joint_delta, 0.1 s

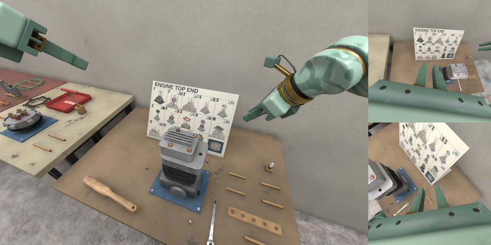R joints 110 61 -85 121 -119 83 -7, 516 -205 305, 44 29 -85, 69 -72 11, 26. L joints 110 64 -56 117 -114 99 -8, 494 234 467, 58 -41 -71, -57 -82 0, 15. Torso joints 264. Base. Head 0 41. Camera 181 0 566, 75 0 -66, 0 -100 0

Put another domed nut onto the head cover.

R464431430442471482463500 L497501500501501497500500 T501 B500500500
